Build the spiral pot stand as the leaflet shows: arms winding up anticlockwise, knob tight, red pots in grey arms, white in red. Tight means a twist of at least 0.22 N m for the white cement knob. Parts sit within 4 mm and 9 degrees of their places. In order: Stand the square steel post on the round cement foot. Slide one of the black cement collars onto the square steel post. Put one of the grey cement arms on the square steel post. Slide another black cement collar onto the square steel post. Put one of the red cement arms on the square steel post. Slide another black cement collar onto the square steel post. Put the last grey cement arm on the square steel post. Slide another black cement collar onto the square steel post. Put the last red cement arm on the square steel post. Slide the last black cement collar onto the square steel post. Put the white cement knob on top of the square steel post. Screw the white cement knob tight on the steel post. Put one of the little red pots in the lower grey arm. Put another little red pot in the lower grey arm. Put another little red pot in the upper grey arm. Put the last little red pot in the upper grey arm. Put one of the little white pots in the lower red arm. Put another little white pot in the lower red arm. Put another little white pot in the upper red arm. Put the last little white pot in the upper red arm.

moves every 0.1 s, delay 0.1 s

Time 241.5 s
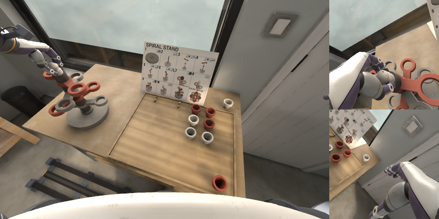C552 R611560294500600500498500600096t515488623i521606624m504606625r487607622l472604602e637568215 L388573354502600502499502400024t524472624i524432625m506435625r490460558l479460553e362556256 E500552

Lt489469488
Lr499499499l500499499
Lt488469488
Lt496477492i499512496m500511495
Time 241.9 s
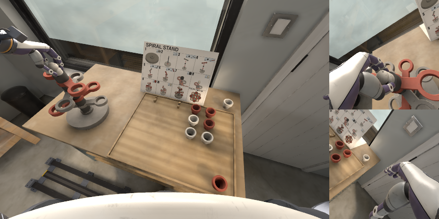C552 R611560294500600500498500600096t515488623i521606624m504606625r487607622l472604602e637568215 L388573354503600502493502400024t523472624i523432625m505435625r490459556l478459551e361556255 E500552

L501500500500502500500t496492498i500504499m500504499r501500500
Lt501501500i500499500m500499500l500501501
Lt500503500i500497500m500497500
Lt500505500i500495500m500495500
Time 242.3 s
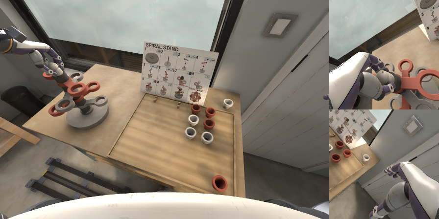C552 R611560294500600500498500600096t515488623i521606624m504606625r487607622l472604602e637568215 L388573354503600502492502400027t524474624i524431625m505433625r491458556l478459551e362556255 E500552

Lt495508500i500492500m501492500r499500503l500500501
Lt493506500i500496500r499501503l501502505
Lt493503500i500499500m501496500r499501507
L499500500500496500500m501500500l500501503
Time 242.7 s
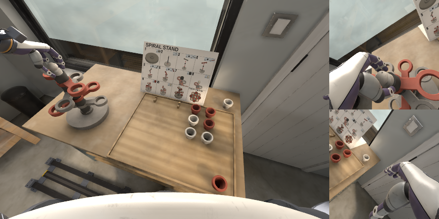C552 R611560294500600500498500600096t515488623i521606624m504606625r487607622l472604602e637568215 L388573354503600502491502400041t519481624i524425625m506425625r490459559l478460554e361556255 E500552

L500500500499480499500l500500502
L500500500499466499500t499500500r500500502l500500502e502499507
L501499501500470499500r500500502
L500499501500484500500r500500502l501500502
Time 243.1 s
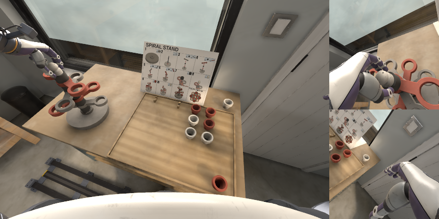C552 R611560294500600500498500600096t515488623i521606624m504606625r487607622l472604602e637568215 L388573354503600503523502403040t516481624i524426625m506426625r490460564l478461558e362555257 E500552

hold
hold
hold
hold
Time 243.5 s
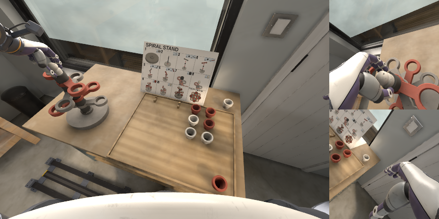C552 R611560294500600500498500600096t515488623i521606624m504606625r487607622l472604602e637568215 L388573354503600502527501404040t516481624i524426625m506426625r490460566l479461559e362555258 E500552

Lt499496500i500504500m500505500
hold
Li500504500m500505500
Lt500497500i500504500m500505500
Lt500497500i500504500m500505500
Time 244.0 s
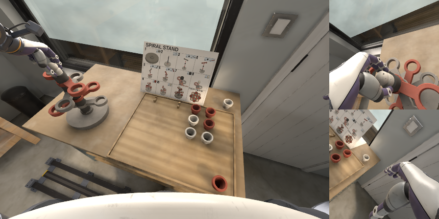C552 R611560294500600500498500600096t515488623i521606624m504606625r487607622l472604602e637568215 L388573354503600502526501404032t515477624i524430625m506431625r490460566l479461559e362555258 E500552

Li500504500m500501500
Lt500502500i500502500
Lt501488498i499505499m500507498r500500499l500500499
Lt502476493i498511497m499513495r500500497l500500498
Lt502475493m499513495l501500497
Lt502475493i499512497m499514495r500500497
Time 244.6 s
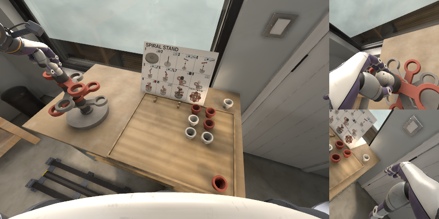C552 R611560294500600500498500600096t515488623i521606624m504606625r487607622l472604602e637568215 L388573354503600502526501404028t515476624i524433625m506433626r490459565l479461558e362555258 E500552

L500500499500502500500t502476493r500500497l501499498
L500500499500505500500l500500498
L500500500500513501500r500500497l500500498
L500500500500519501500l500500498
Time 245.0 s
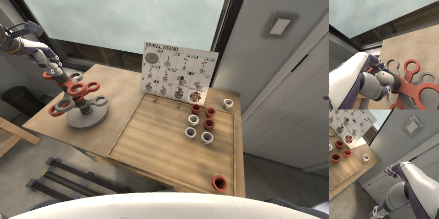C552 R611560294500600500498500600096t515488623i521606624m504606625r487607622l472604602e637568215 L388573354503600502524501403026t515475624i524434625m505433626r490460561l479460555e362555257 E500552

L499500500501516500500t501475492i498512496m500514494r500499497l500499498
Lt499471490i497514496m500515494l500499498
Lt498468488i497516495m501516493r500499498
Lt497467487i497517494m501517493r500499498l500499498
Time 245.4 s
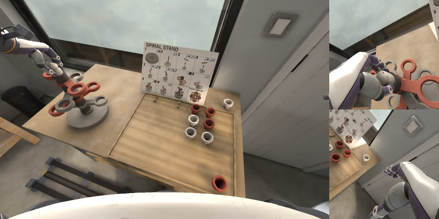C552 R611560294500600500498500600096t515488623i521606624m504606625r487607622l472604602e637568215 L388573354503600502506502400025t519475624i524434625m505435625r490459558l478460553e362555256 E500552

hold
L501501500500512501500t496467487i498517494r500499499l500499499
L501501500500533501500
L501500500501541501500
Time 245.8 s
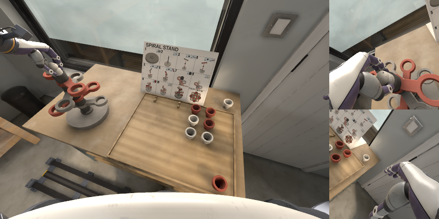C552 R611560294500600500498500600096t515488623i521606624m504606625r487607622l472604602e637568215 L388573354502600502498502400025t521474624i523433625m506435625r490458556l478459551e361555256 E500552

L501500500501529500500t493468487r499499499
L501500499501513500500
Lt489467487m499515493
hold
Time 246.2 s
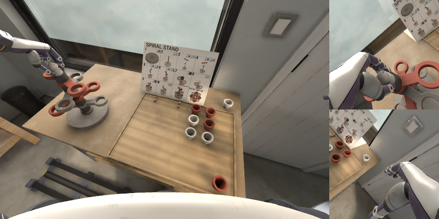C552 R611560294500600500498500600096t515488623i521606624m504606625r487607622l472604602e637568215 L388573354503600502466503406025t523474624i523433625m506435625r489457556l478458551e362556256 E500552

Lt493473491i499514496m500512495
Lt496490498i500505499m501505499
Lt501501500i500499500m501499500
Lt501503500i499497500m501497500
Lt500505500i499495500m501495500
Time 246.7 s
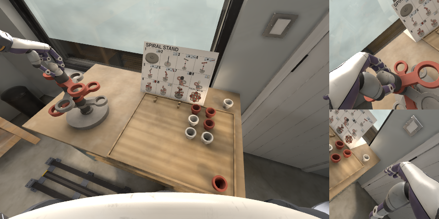C552 R611560294500600500498500600096t515488623i521606624m504606625r487607622l472604602e637568215 L388573354503600502466503406026t523475624i524432626m505435626r489457556l478458551e362556256 E500552

Lt496515500i500485500m501483499r500501502l500501501
L500500500t494520500i500481500m501478499r500502506l501502505
Lt494515500m501480499r500501505l501501504
Lt495507500m500492500r500501503l501501503
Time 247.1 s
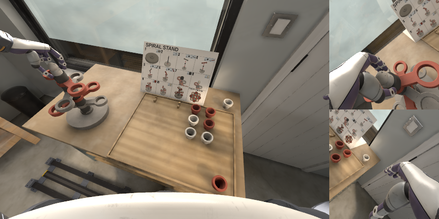C552 R611560294500600500498500600096t515488623i521606624m504606625r487607622l472604602e637568215 L388573354503600502465503406054t521488624i523419626m506419625r490458558l478459552e362556256 E500552

Lr501502504l501502503
Li501500500m500502500l501502503
Lt499500500
Lr500500502
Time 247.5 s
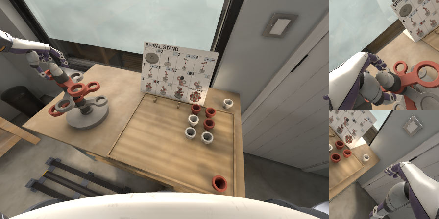C552 R611560294500600500498500600096t515488623i521606624m504606625r487607622l472604602e637568215 L388573354503600502465503406069t516495624i524411626m506411625r491461564l479462558e362556256 E500552

Ll500499501
L501498500
L508491497r500499501
L519482495l500500501
L533483494499501499500l500500501e502495508
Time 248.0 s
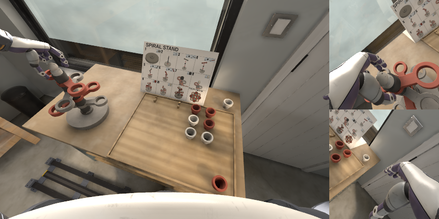C552 R611560294500600500498500600096t515488623i521606624m504606625r487607622l472604602e637568215 L390572353503600502465503406069t515495624i524412626m507411625r490460566l479461559e362556257 E500552

L545491495498502498500
L552505498497504497500
L556515501497505496500
L557522503496505495500
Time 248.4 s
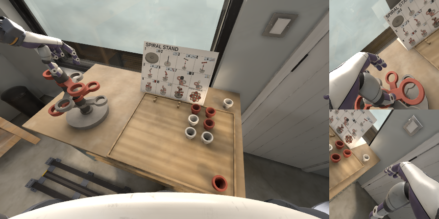C552 R611559294500600500498500600096t515488623i521606624m504606625r487607622l472604602e637567215 L407569352505600500462502408069t515495624i524412626m507411625r491460566l479461559e363555261 E500552

L557524503496505495500
L558523502496505495500
L558523502496506495500
L558522503497505495500
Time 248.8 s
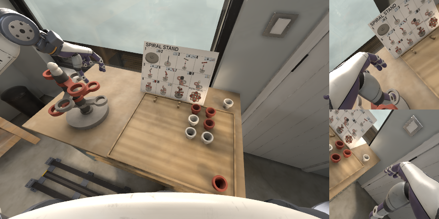C552 R611559294500600500498500600096t515488623i521606624m504606625r487607622l472604602e637567215 L429578353511599494456500410069t515495624i524412626m507411625r491460566l479461559e368560270 E500552

L558523503497506495500
L558523502497505495500e522514527
L557523502496505495500e524513527
L558523502496505495500
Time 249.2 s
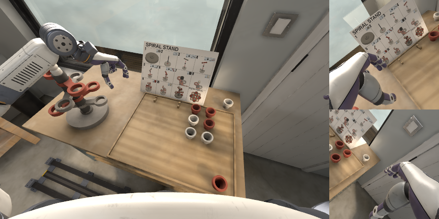C552 R611560294500600500498500600096t515488623i521606624m504606625r487607622l472604602e637568215 L451586354517598489449499414069t515495624i524412626m507411625r491460566l479461559e375566281 E500552

L558523503496505495500
L558523503497506495500
L557523503497505495500
L557523502497505495500
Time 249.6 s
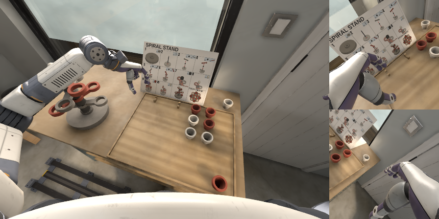C552 R611560294500600500498500600096t515488623i521606624m504606625r487607622l472604602e637568215 L473595355522596482443498418069t515495624i524412626m507411625r491460566l479461559e386572292 E500552

L558523502496505495500
L558523502496506495500e539514521
L558523503497505495500
L557523503497505495500
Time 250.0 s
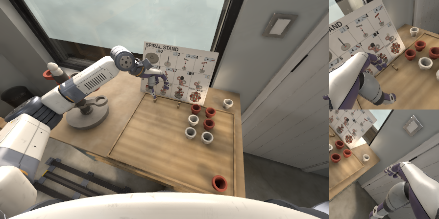C552 R611560294500600500498500600096t515488623i521606624m504606625r487607622l472604602e637567215 L495604356527593475437497422068t515495624i524412626m507411625r491460566l479461559e400578301 E500552

L559523502497505495500
L558523502497505496500
L558523502497505495500
L557523503497505495500
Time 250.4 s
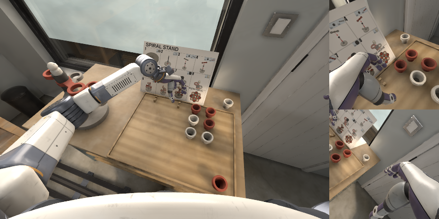C552 R611559294500600500498500600096t515488623i521606624m504606625r487607622l472604602e637567215 L517612357530590469432498427068t515495624i524412626m507412625r491460566l479461559e417583307 E500552

L556522502497505495500
L549519502497504496500e546504503
L538515501498503497500
L522509502
